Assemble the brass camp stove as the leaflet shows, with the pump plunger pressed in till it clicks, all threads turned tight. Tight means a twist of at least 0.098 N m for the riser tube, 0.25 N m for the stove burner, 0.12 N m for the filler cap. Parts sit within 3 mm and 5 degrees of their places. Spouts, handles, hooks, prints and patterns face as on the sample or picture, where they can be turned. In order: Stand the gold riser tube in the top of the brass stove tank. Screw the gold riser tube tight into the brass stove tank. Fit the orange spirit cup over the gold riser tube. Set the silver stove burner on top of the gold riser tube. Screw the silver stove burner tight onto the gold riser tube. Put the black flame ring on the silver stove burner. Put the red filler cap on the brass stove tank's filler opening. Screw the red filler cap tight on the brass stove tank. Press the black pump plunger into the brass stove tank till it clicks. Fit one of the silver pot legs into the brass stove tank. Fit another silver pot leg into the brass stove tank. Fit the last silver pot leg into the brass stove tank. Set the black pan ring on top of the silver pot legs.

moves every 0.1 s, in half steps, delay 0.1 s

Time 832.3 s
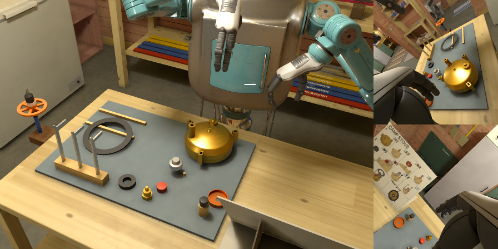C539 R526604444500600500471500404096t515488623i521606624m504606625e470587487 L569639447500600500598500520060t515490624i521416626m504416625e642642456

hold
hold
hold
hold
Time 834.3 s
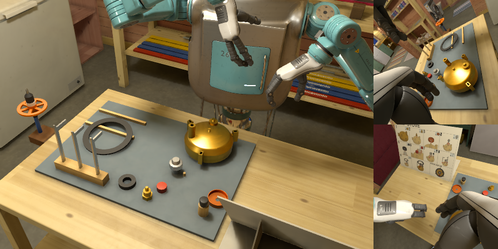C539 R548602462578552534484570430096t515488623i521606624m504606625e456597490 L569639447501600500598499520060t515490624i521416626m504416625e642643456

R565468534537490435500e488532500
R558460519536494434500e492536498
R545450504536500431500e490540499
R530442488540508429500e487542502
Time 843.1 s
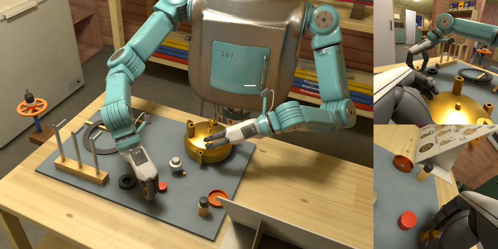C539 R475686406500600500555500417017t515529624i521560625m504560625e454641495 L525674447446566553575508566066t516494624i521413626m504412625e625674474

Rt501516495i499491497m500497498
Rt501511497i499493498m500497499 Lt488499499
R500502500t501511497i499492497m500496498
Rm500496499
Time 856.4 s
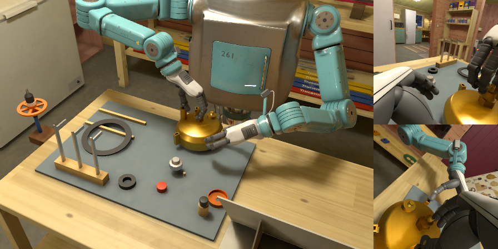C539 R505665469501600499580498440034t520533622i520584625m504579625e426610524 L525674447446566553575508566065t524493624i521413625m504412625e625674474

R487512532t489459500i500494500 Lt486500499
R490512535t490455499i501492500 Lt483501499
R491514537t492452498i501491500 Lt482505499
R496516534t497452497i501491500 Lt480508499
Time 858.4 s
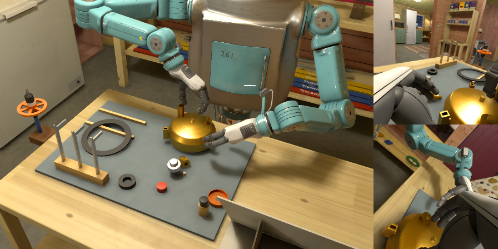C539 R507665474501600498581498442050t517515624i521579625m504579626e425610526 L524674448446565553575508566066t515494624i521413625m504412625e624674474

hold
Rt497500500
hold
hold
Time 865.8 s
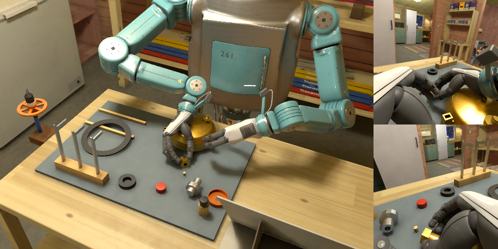C539 R499686438528569433407502464023t515528624i521565625m504566626e444637502 L524674448446565553575508566066t515494624i521413625m504412625e624674474

hold
hold
hold
hold
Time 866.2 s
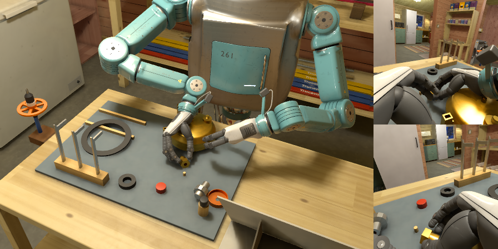C539 R499686438528569433407502464023t515528624i521565625m504566626e444637502 L524674448446565553575508566066t515494624i521413625m504412625e624674474

hold
hold
R501498497504502499500t500496500i500504500m500504500
R501496497510504501500t500495500i500505500m500505500e503504498
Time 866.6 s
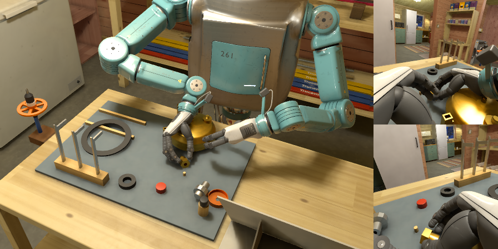C539 R499686438527570434407503465026t515526624i521567625m504568626e445637502 L524674448446565553575508566066t515494624i521413625m504412625e624674474

R500496500512504500500
R499500503513504498500e502510503
R498502504513504498500i500501500
R498504504511504498500e503514505
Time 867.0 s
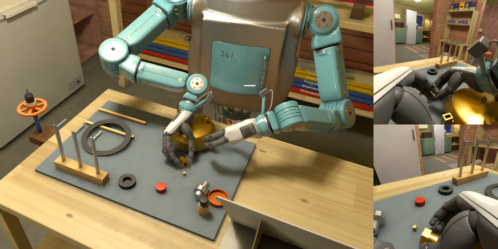C539 R499686438526576440406507468032t515523624i521570625m504571626e445638502 L524674448446565553575508566066t515494624i521413625m504412625e624674474

R499508503506502498500
R500510500e503522508
R500508500e503522508
Re503518508 L500500500
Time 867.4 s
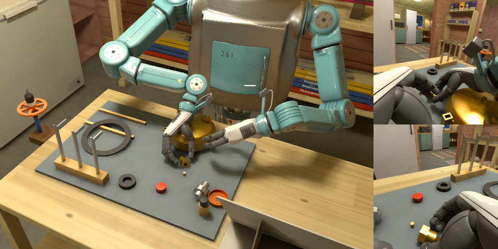C539 R499688439526577441405508468032t515523624i521571625m504570625e446642503 L524674448446565553575508566066t515494624i521413625m504412625e624674474

R500504500
hold
hold
Rt501505500i500495500m500495500
R501506502502502499500e503514505
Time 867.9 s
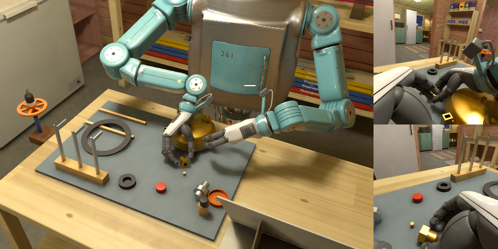C539 R499688439526577441405508469031t515524624i521570625m505570625e446643504 L524674448446565553575508566066t515494624i521413625m504412625e624674474

R501506502t500505500e505520508
R503506501502502496500t500505500i500495500m499495500e505520508
R503506501502500499500t500504500i500495500m499494500
R504506502500498500500t500504500i500495500
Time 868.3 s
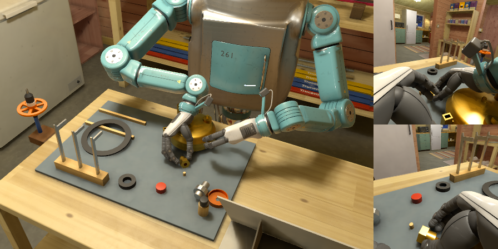C539 R498688438525577441405508470021t515530625i521564625m504567626e446646505 L524674448446565553575508566066t515494624i521413625m504412625e624674474

Rt500499500i500499500m500494500
Rm500493500
Ri500501499m500493499
Rm500493499
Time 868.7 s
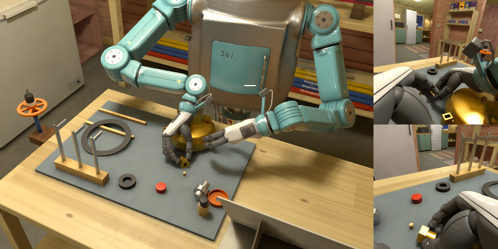C539 R498688439525577441405508470020t515529625i521563626m505563626e446646505 L524674448446565553575508566066t515494624i521413625m504412625e624674474

Rm500493499
R503500501t500505499i500498500m500498499 L500494500
R504488502t501513497i499494499m500496498 L500484500
R502478499504490502500t501520494i499489497m500495497 L498472501500502500500
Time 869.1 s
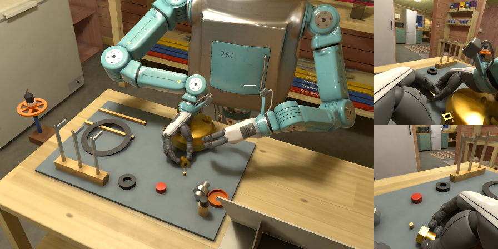C539 R499687439526577441405508469016t516530624i521562625m505560626e446646505 L524672448446565553574508566066t515494624i521413625m504412625e624673474

R498474497509476506500t501514496i499493498 L497458502502506499500
R495472496515462509500t500513496i500493498m500493497 L495460503502506499500
R495472496520448513500e463442512 L497480502500504500500
R497472495524440518500t500514496i500492498m500492497
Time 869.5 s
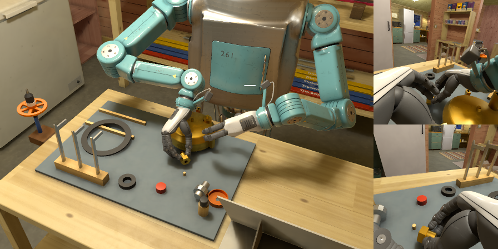C539 R499682439534584458416507447014t516532624i521561625m504561626e440638507 L523666448448565555577507564066t515494624i521413625m504412625e622671470

R498472497523436521500t500516495i500491497
R501472497521436522500t501518494i499490496m500491496
R502472499518436524500
R504474502515436526500t501519494i499490497m500490496e492452498
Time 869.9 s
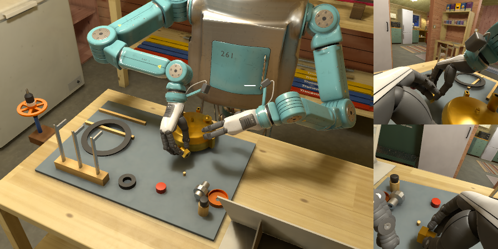C539 R499677439532594487447506415013t515532624i521560624m504560626e436627508 L523666448448565555577508564066t515494624i521413625m504412625e622671470

R505476504511436528500e495454496
R505478508508436531500e500458493
R507480510505434533500e503464491
R509480513502434532500e501468494
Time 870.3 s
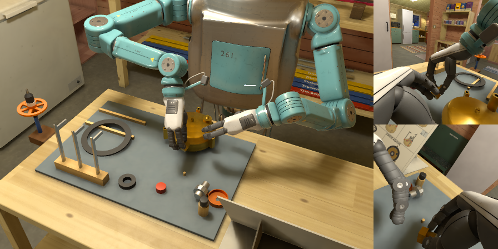C539 R499672441512599504490505401013t515532624i520560625m503560626e436618507 L523666448448565555577508564066t515494624i521413625m504412625e622671470

R510478515498436530500e502470496
R509480518494436530500e498474504
R509482521491436530500e495478508
R508482523488436529500e494480509 L500500500
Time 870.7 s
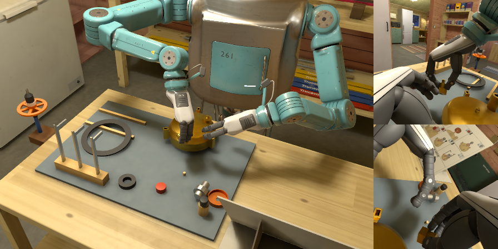C539 R500668445488599500535504406013t515532624i520560625m503560626e435612507 L524665448448565555577508564066t515494624i521413625m504412625e623671470

R509484525486436526500t500519493e488482515
R509484525482436524500e485484521
R507482529478436521500
R507484533477434520500
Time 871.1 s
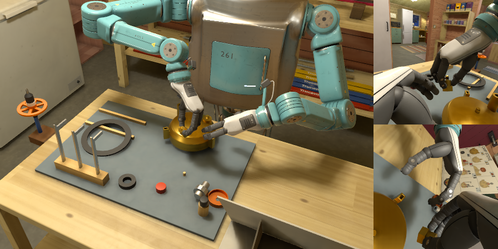C539 R501665449476595482569504428013t515532624i520560625m503560626e432609511 L524666448448565555577508564066t515494624i521413625m504412625e622671470

R506486532475436516500
R505486533473436513500
R504486536472436511500
R502486537471436507500
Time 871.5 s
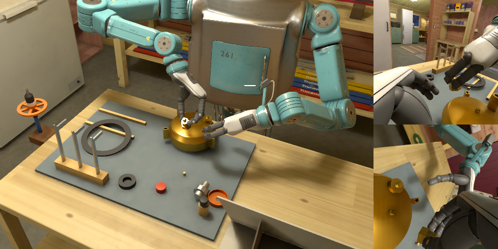C539 R503661455481586453594503466013t515532624i520560625m503560626e427609522 L524666448448565555577508564066t515494624i521413625m504412625e622671470

R501488535472434504500
R500494533472438501500t499519494i500490496e479496559
R499498527475446498500
R498502523476450496500
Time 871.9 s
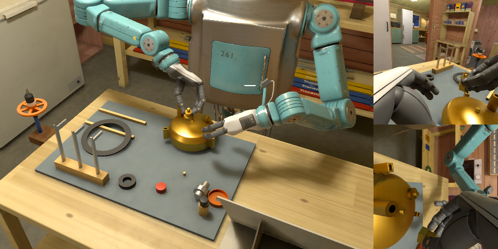C539 R504659462505574433599502510013t515532624i521559625m503560626e422609534 L524666448448565555577508564066t515494624i521413625m504412625e622671470

R498508523477450494500t500518494i500492497e489544538 L489496505500508500500
R498516523477450491500t500514496i500495499m501493497e495562529 L477492513499518498500
R497522521479450490500m501492497e499558520 L465490520499526498500
R498528523481450489500 L450498530498534501500
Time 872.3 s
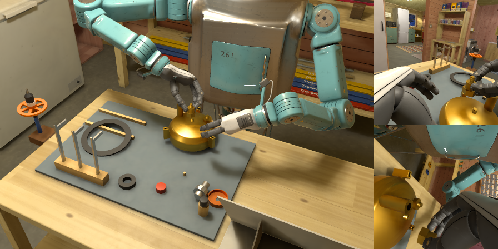C539 R505661467537560430588501548014t514531624i521559625m504560626e421620540 L520664451455566560583507555066t515494624i521413625m504412625e617669467

R500530519482454488500 L442508535498540501500
R502528513486468490500 L450518533497538499500
R502520506491482494500 L465528520499532498500
R502510503 L480540510500524500500
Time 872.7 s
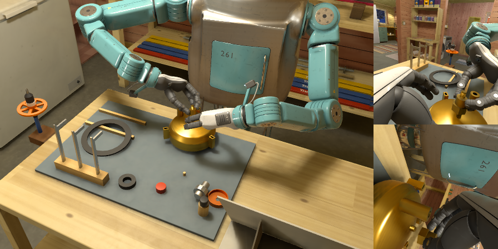C539 R505666470557551435575501566014t514531625i521559625m504560626e422626540 L511667457470566569594508533066t515494624i521413625m504412625e604666464

L489544505500514500500
L494536502500506500500
R500500500 L498522501
hold
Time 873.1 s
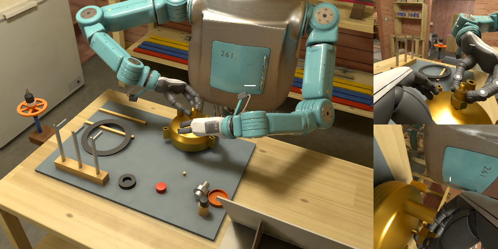C539 R506667470558550436573501568014t514531625i521559625m504560626e422626540 L509674458477566572597508523067t516495624i521413625m505413625e601666464

L501512502t498499500
Lm498500501
Lt497499500
hold
R497498499505500504500 Lt496499500
R496496498510500512500 Lt496498500m497499501
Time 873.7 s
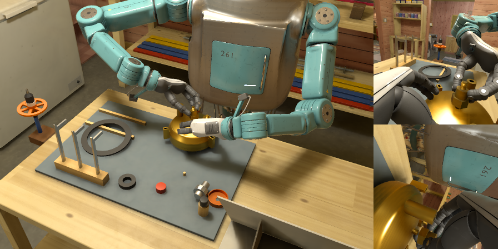C539 R506667470558551436574501568014t514531625i521559625m504560626e422626539 L509674458477566571597509523067t517494624i521413625m505413625e601666465

R496496498515500516500
R497496499514500515500 Lt495498500
R497500499509500511500
hold
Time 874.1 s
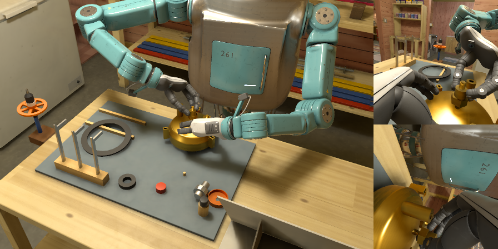C539 R505667470552563442573502568014t514531625i521559625m504560626e422623536 L509674458477566571597509523066t516494625i521413625m505413625e601666465

R499504498 Lt495498500m497499501
R499506498
R500508500t501514496i499495498 Lt494498499
R500508500
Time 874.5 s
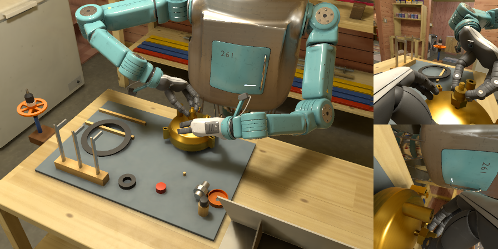C539 R505668470552563442573503568014t514531625i521559625m504560626e422624536 L509674458477566571597509523066t516494625i521413625m504412625e601666465

R499508498
R499508498
hold
Lm497500500
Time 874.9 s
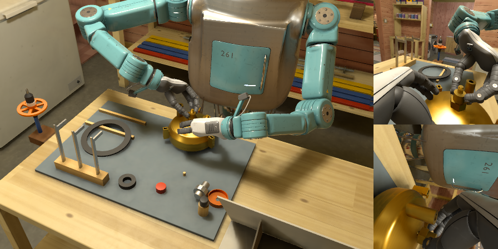C539 R505669470552563442573503568014t514531625i520559625m504560626e422624536 L509674458476566571597509523066t516494624i521413625m504412625e601666465

Lt494498500
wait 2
Lm498500501
hold
Lm498501501
R502500499
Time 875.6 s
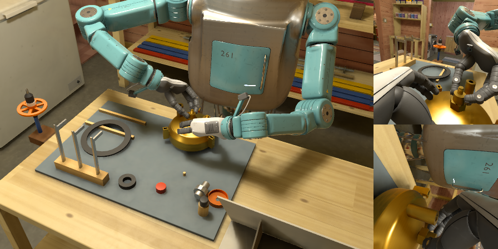C539 R505669470552563442573503568014t514531625i520559625m504560626e422624535 L509674458477566571597509523066t515494624i521413625m504412626e601666465

hold
Rt501515495m501492496
R501500497502500499500t501517495i500493498
Rt501519494i500492497m501491496 Lm499500500
R502500499500504500500t501520493i500491497
R503500501500514500500
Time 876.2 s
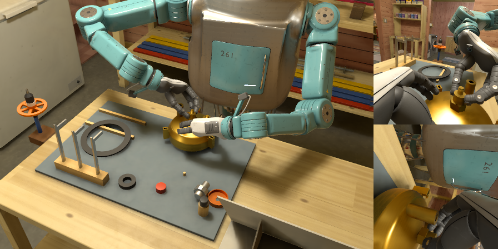C539 R505669470551563442574502567013t515531625i521558625m504560626e422624536 L509674458477566571597509523066t515494624i521413625m504412625e601666465

R504502502500524500500
R507502503500528500500t501519494i499492497
R506500501500524500500t501514496i499496499m500492497e493486519 Lt494498500m498501500
R503500501500514500500i499495498
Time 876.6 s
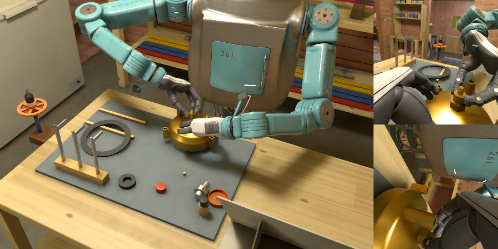C539 R505669470540563433585502553013t515531625i521558625m504560626e421623540 L509674458477566571597509523066t515494624i521413625m504412625e601666464

Rt501517495i500494498m500492496
Rt501514495i500495498
hold
Rt500513496i500496498m501493497 Lt494497500
R500500500501500497500t500506499i500498500m500497499
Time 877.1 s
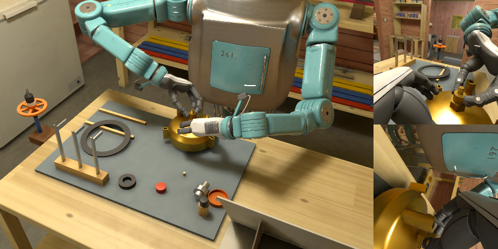C539 R505669470538563433586503551013t515531624i521559624m504560626e421622540 L509674458477566572597508523066t515494625i521413625m504412625e601666464

R500500500502502496500t500500501i500500501m500501500
Rt500499500i500501500
R501500497500500500500t500499500i500502500m500502500
R501494497t500499500i500503500m500502500 Lm499501501
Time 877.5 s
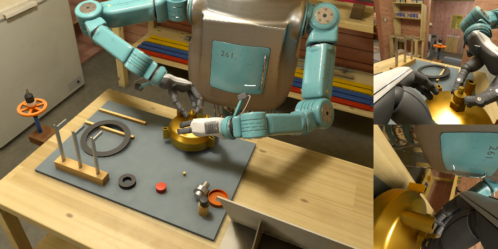C539 R506669471539563433586501551017t515528625i521560625m504561626e421622540 L509674458477566572597508523066t515494625i521413625m504412625e601666464

R499484498498498501500t500497500i500504500m500504500
R499468498t500491499i500510500m500510499
R499456498t500489499i500511500m500511499 Lm499502500
R499454498506496506500t500494499 Lt494498499
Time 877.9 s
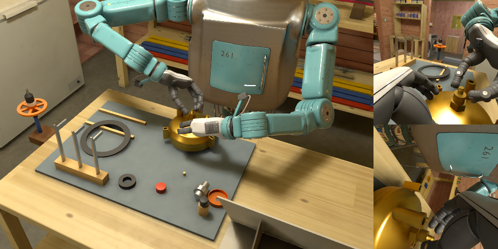C539 R506663470539563433586502551033t515521624i521568625m504570625e421620541 L509674458477566571597509523066t515493625i521413625m504412626e601666464

R499460496515488509500t500498500i500505501
R500470493526478519500
R499480491536470526500i500501500e525466410
R498490489541466533500e538460394
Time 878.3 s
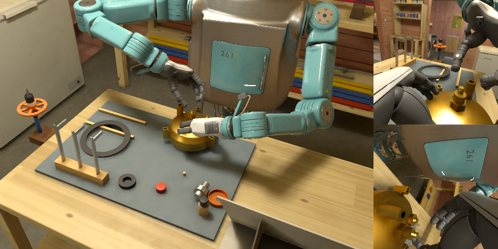C539 R505656470538581455575502566039t515519624i521573625m504574625e424615529 L509674458477566571597509523066t515494624i521413625m504412625e601666464

R500500488541464538500
R503504486539464541500
R507506486536464544500
R508506487530466542500
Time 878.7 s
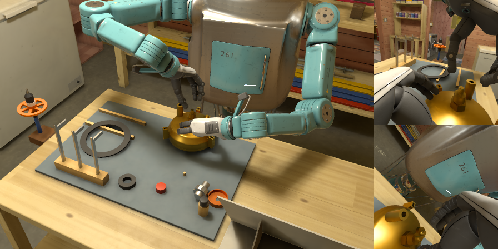C539 R506658469519597487555500584039t515519624i521573625m504574625e437608506 L509674458477566571597509523066t515494624i521413625m504412625e601666464

R507506488523470540500e578474423
R506506491517478530500e560478449
R503504493510486520500
R501504497504494509500 Lm498503501
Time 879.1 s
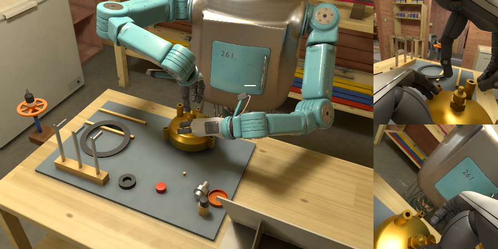C539 R506658468500600500542500591039t515519624i521573625m504574625e450604493 L509674458477566571597509523066t515494624i521413625m504412625e601666464

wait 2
R499500498500500500500 Lm498503500
hold
Rt500504500i500497500m500497500
Ri500498500m500499500 Lt493497500
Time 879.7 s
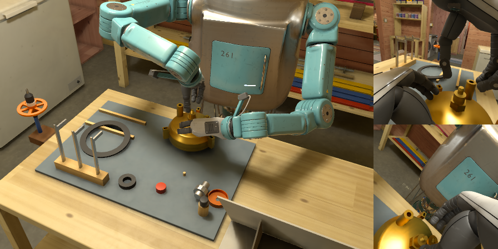C539 R506659468500600500542500591038t515520624i521573625m504573625e451604493 L509674458477566571597509523066t515494624i521413625m504412626e601666465

Rt500501500i500500501
Rt500503500i500499500m500499500
Rt501509498i500494499m500496499
Rt500501500i500498500m500499500
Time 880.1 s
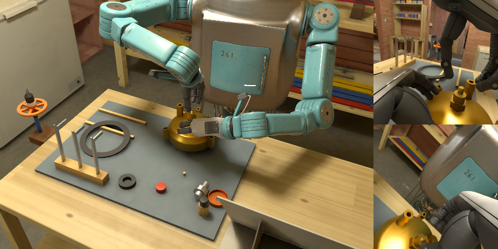C539 R506659468500600500542500591028t515527624i521569625m504570625e451604493 L509674458477566571597509523066t515494625i521413625m504412625e601666464

Rm500499500
hold
hold
R499510498
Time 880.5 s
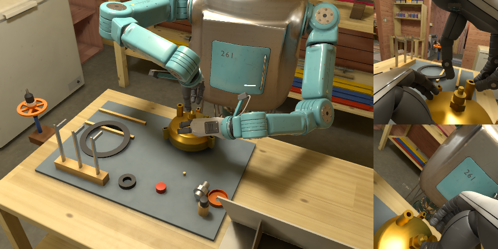C539 R506659468500600500542501591032t515524624i521570626m504570625e451604493 L509674458477566571597509523066t515494625i521413625m504412625e601666464

R499520498
R499532498
R499538498 Lm498503499
R500534500
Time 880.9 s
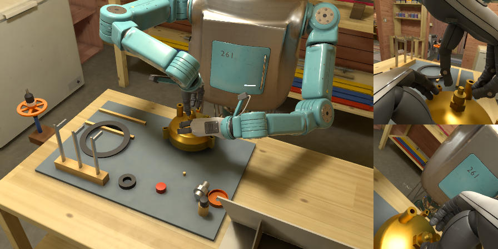C539 R506665468500600500542500591032t515524624i521570626m504570625e450608492 L509674458477566572597509523066t515494625i521413625m504412625e601666464

R500524500
R499512498 Lm499504500
hold
hold
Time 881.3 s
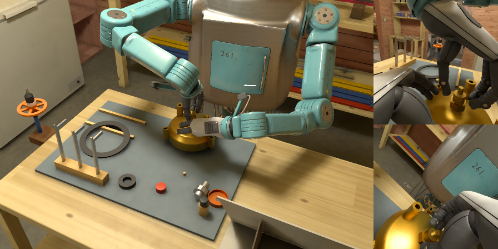C539 R506668468500600500542500591032t515524624i521570626m504570625e450609492 L509674458477566572597508523066t515494625i521413625m504412625e601666464

hold
R500500500500504500500t500505500i500494500m500496500 Lt493497499
R500500500500510500500
R500500500500520500500t500505500i500493500m500496500e488492510
R499502498500536500500t500505500i500493499m500495500
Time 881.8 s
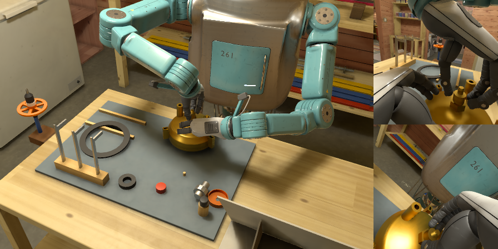C539 R506667468500600499551501586022t515528624i521564626m504566625e449609493 L509674458477566571597509523066t515494624i521413625m504412625e601666465

R499502498500566500500t500504500i500494500
R500502500500592500500t500504500i500494500m500495500e441494555 Lm499504501
R500500500499606498500t500499500i500500499m500495500
R500502500499610498500i500500499m500495500e438484576
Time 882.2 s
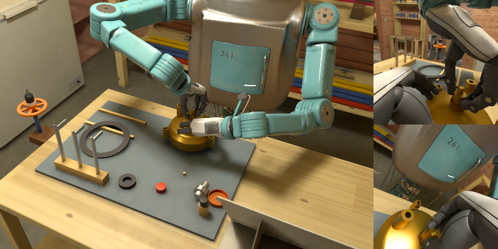C539 R506668468499600499589501545016t514530625i521561626m504561625e438608504 L509674458477566571597509524066t515494624i521413625m504412625e601666464

R500502500501610497500m500495500
R501500497499606498500t501506499i500495500m500500499e463458565
R501502497500592500500t502511497i500492498m500498498e483446544 Le502506503
R499502498500574500500t502515496i499489497m500497498 Lm499505500
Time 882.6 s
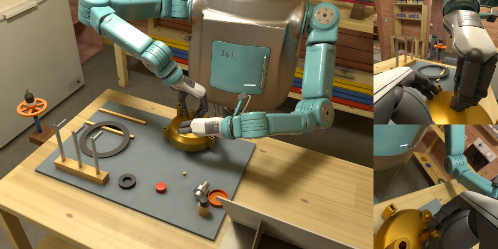C539 R507668468499600500596501472015t514530624i521560626m504561625e431600516 L509674458476566571597509524066t515494624i521413625m504412626e601666465

R500502500500566500500m500496498
R500502500500564500500e498484511
R500502500502566499500e490520507 Le504502502
R500502500501568497500e488546500 Le504506499
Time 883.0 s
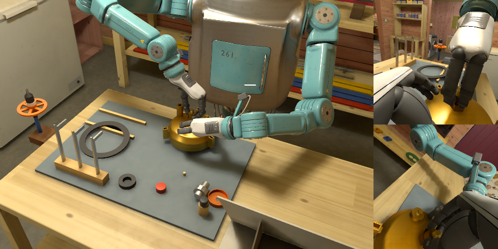C539 R507668468499600500573501432014t514531624i521559626m504560625e430596519 L509674458476566571597509524066t515494624i521413625m504412626e601666465

R501502497500572500500 Lt493497500m499505499
R499500496500584500500
R499500496500596500500
R499502496498606501500
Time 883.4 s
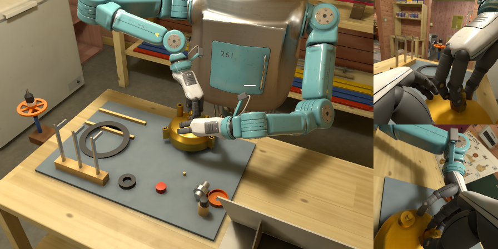C539 R507668468500600501522501403014t514531624i521559626m504560625e433602512 L509674458477566572597508523066t515494624i521413625m504412625e601666464

R499502496498610501500
R499500496500610500500e586506408 Lm498505500
R499500496500610500500e595482419
R499502498501610502500e605446434
